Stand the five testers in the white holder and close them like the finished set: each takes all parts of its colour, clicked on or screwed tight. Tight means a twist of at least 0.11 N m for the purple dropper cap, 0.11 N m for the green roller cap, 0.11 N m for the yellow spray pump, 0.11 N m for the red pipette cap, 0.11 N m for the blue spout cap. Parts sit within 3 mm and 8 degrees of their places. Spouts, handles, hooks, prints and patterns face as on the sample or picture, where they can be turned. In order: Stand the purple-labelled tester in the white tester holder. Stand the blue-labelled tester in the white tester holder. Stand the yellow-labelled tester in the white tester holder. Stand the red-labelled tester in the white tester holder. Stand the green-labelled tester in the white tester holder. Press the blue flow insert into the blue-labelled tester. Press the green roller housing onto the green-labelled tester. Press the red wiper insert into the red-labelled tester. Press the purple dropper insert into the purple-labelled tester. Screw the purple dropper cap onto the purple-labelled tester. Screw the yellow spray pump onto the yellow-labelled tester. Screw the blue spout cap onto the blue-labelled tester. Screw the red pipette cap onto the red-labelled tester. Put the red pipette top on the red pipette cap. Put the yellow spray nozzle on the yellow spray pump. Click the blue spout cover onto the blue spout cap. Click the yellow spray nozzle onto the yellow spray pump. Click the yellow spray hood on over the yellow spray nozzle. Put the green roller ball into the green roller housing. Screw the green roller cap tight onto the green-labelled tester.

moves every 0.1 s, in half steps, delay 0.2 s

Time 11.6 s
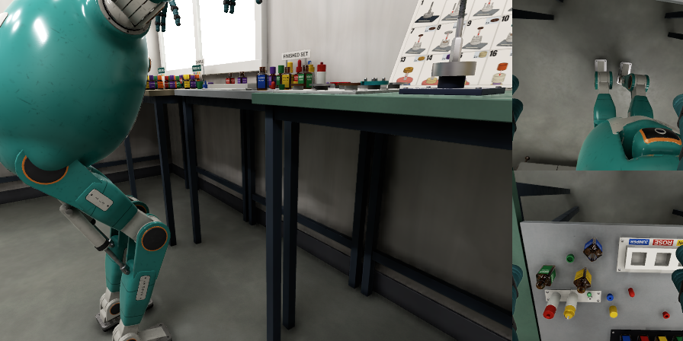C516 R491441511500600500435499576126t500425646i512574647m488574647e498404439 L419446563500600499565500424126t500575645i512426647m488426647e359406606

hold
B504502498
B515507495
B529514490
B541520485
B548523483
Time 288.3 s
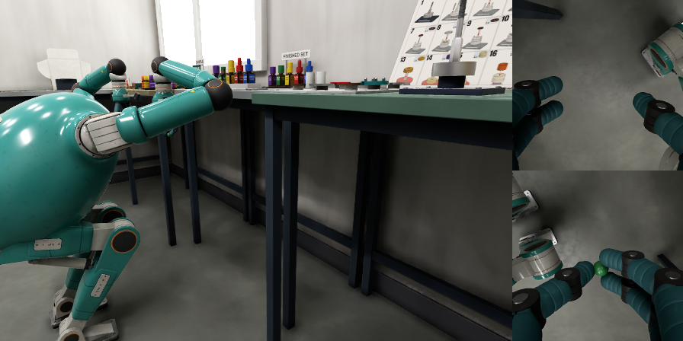C516 R415542537499600500596501530004t500489646i512510647m488510647e470507491 L353539590500600499493499400060t500540646i512463647m488462647e293506627

R500458500e490456490 L500458500e512468505
R500462497e492460491 L500460500e503466500
R500466500e492464491 L500464500e500468500
R500464500e491462492 L500464500e499466498
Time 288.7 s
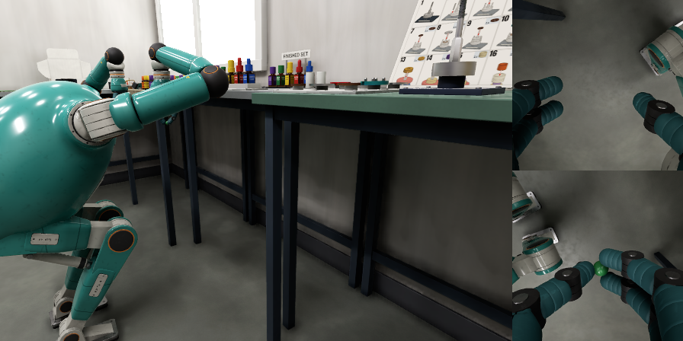C516 R415531537499600501596500530003t500489646i512510647m488509647e467497489 L353528590500600500493500400060t500540646i512463647m488462647e299502631

R500464500e491462492 L500466500e491460495
R500462500e491462492 L500462500e495462497
R500466500e491462492 L500464500e495464497
R500466500e492464494 L500466500e500470500
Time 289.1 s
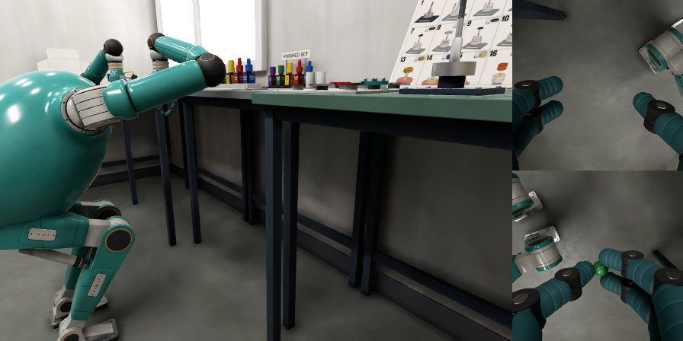C516 R415523537499600501596501529003t500489646i512509647m488509647e465489487 L353520590500600500493500400060t500540646i512463647m488462647e299494631

R500462500e492462494 L500464500e500468500
R500462500e491460492 L500462500e499464498
R500464500e491460492 L500462500e499464498
R500462500e492460494 L500462500e502466499
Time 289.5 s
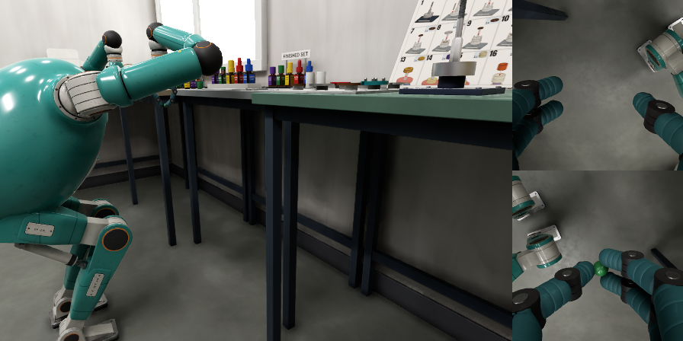C516 R415515537499600501596501530003t500489646i512509647m488509647e464481485 L353512590500600500493500400060t500540646i512463647m488462647e299487630

R500462500e492462494 L500462500e503468500
R500460500e492458494 L501460502e504468499
R500466500e492464494 L503466500e500468500
R501464502e493464495 L502464499e500468500
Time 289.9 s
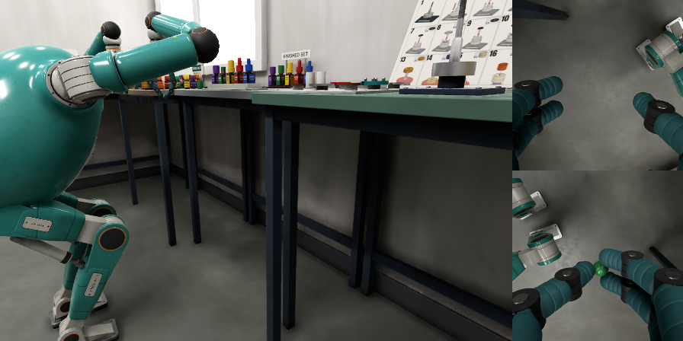C516 R415507537499600501596500530003t500489646i512509647m488509647e462472484 L353503590500600500493500400060t500540646i512463647m488462647e299479630

R501462502e493462495 L500462500e504468499
R502460499e493460495 L500460500e506470501
R502458499e493458495 L500458500e504468499
R500464500e493462495 L500464500e502470499
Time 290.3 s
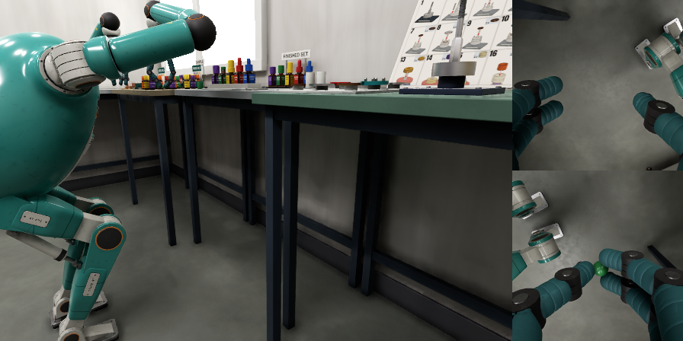C516 R415498537499600501596500530003t500489646i512509647m488509647e460464482 L353495590500600500493500400060t500540646i512463647m488462647e300472630

R500468500e495468497 L500468500e499472498
R500470500e496470498 L501470502e497472497
R500472500e496472498 L501470502e499474498
R500468500e496468498 L500466500e497468497
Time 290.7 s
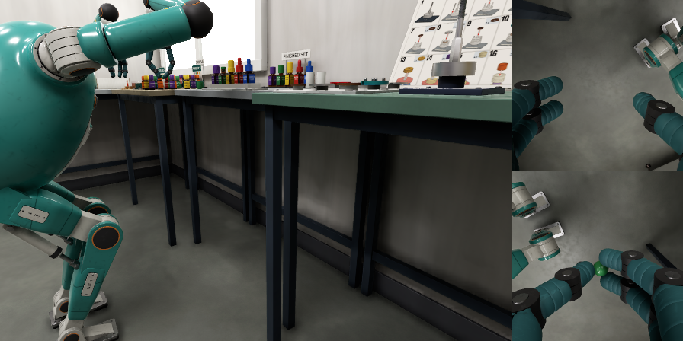C516 R415490537499600501596500530003t500489646i512509647m488509647e459456481 L353487590500600500493500400060t500540646i512463647m488462647e300465629

R500462500e494464499 L500462500e497464497
R500460500e493462498 L500460500e497462497
R501464502e495464497 L500464500e497464497
R500466500e496466498 L500464500e497466497
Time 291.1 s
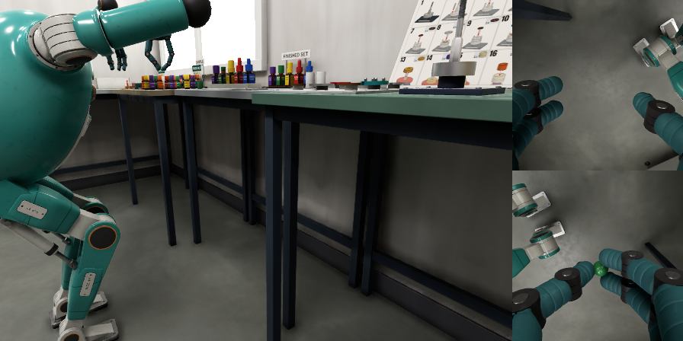C516 R415483537499600501596500530003t500489646i512509647m488509647e458449480 L353480590500600500493500400060t500540646i512463647m488462647e300458629

R500462500e494464499 L500462500e497464497
R500462500e493462498 L500464500e497464497
R500466500e495466497 L500468500e499468498
R500470500e495466497 L500468500e499470498
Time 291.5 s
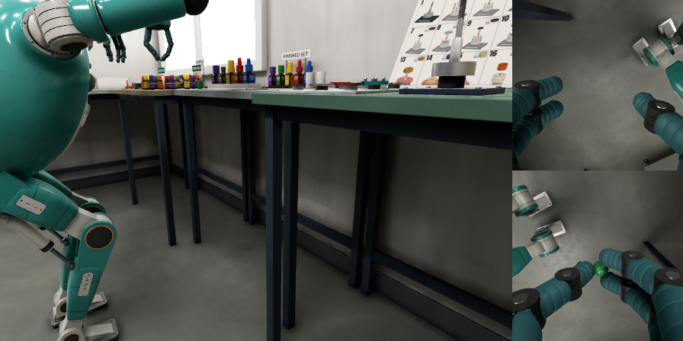C516 R415475537499600501596500530003t500489646i512509647m488509647e457441480 L353472590500600500493500400060t500540646i512463647m488462647e299449628

R501474502e495470497 L501472502e496470498
R500480500498500501500e496476498 L500480500e493474498
R500486500 L500486500498500501500e497484500
Le500494500
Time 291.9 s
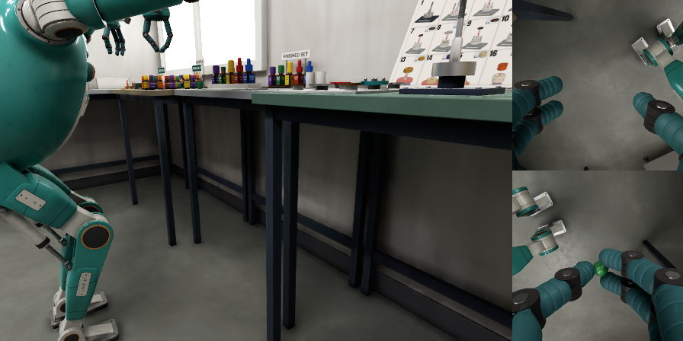C516 R415468538499600501596500529003t500489646i512509647m488509647e456434479 L353465590500600500493500400060t500540646i512463647m488462647e299442627

hold
L500500500
R500496500
L500498500
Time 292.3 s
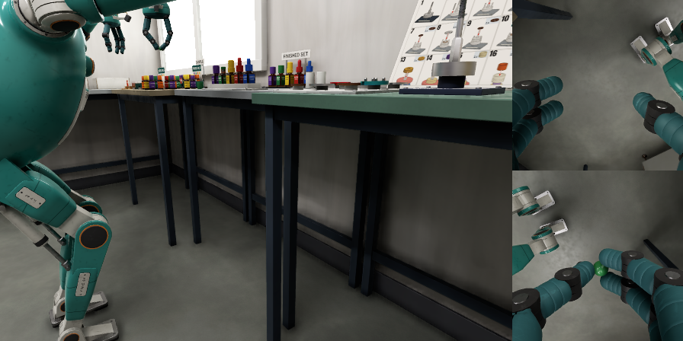C516 R415467538499600500595501530003t500489646i512509647m488509647e456432479 L353464590499600499493499400060t500540646i512463647m488462647e298440627

hold
B505500500
B516500500
B528500500
